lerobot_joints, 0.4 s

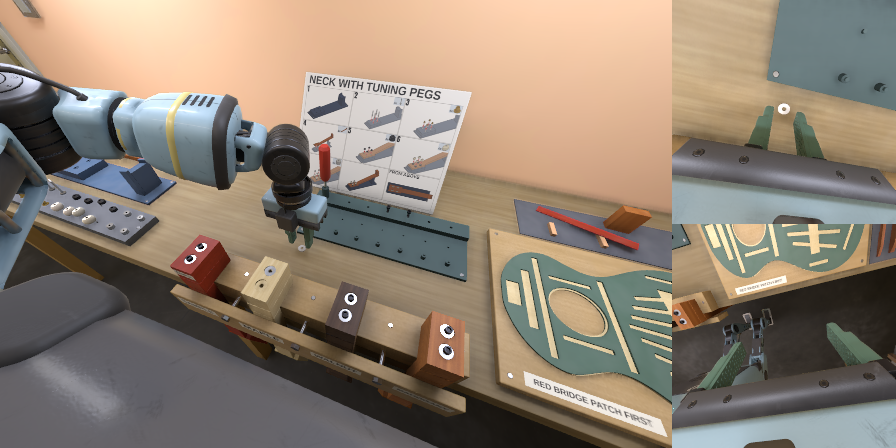R joints 39 114 23 126 131 -102 43, 291 -365 302, 0 0 -100, 0 -100 0, 110. L joints 129 45 -112 111 94 -75 -115, 470 211 33, -1 1 -100, 0 -100 -1, 29. Torso joints 405. Base. Head 20 48. Camera 188 27 448, 63 23 -74, 34 -94 0
{"right_j1.pos": 39.4, "right_j2.pos": 114.2, "right_j3.pos": 23.2, "right_j4.pos": 126.0, "right_j5.pos": 131.4, "right_j6.pos": -102.0, "right_j7.pos": 42.9, "right_grip.pos": 100, "left_j1.pos": 129.0, "left_j2.pos": 44.6, "left_j3.pos": -111.6, "left_j4.pos": 111.4, "left_j5.pos": 93.7, "left_j6.pos": -75.3, "left_j7.pos": -115.3, "left_grip.pos": 26, "t1.pos": 405.0, "forward.pos": 0.0, "left.pos": 0.0, "turn_left.pos": 0.0, "pan.pos": 20.0, "tilt.pos": 48.1}

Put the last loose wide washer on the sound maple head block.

{"right_j1.pos": 39.4, "right_j2.pos": 114.3, "right_j3.pos": 23.2, "right_j4.pos": 126.0, "right_j5.pos": 131.4, "right_j6.pos": -102.1, "right_j7.pos": 42.9, "right_grip.pos": 100, "left_j1.pos": 127.5, "left_j2.pos": 43.9, "left_j3.pos": -113.7, "left_j4.pos": 110.8, "left_j5.pos": 91.8, "left_j6.pos": -72.6, "left_j7.pos": -114.9, "left_grip.pos": 26, "t1.pos": 404.6, "forward.pos": 0.0, "left.pos": -0.2, "turn_left.pos": 0.0, "pan.pos": 20.0, "tilt.pos": 48.1}
